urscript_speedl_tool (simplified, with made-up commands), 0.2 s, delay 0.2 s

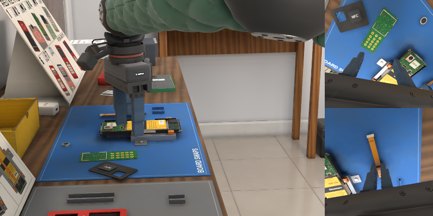R -79 346 1154, 0 100 0, -3 0 100, 10. L -69 313 944, 0 100 0, -46 0 89, 67. Camera 364, -1 29 96, 100 2 0

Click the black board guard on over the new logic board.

right: speedl(in_tool([-0.077, -0.192, -0.037, 0.00, 0.00, 0.00]), a=5)
right: rq_move(255)
left: speedl(in_tool([0.117, -0.081, 0.005, 0.01, 0.03, -0.66]), a=5)
left: rq_move(100)
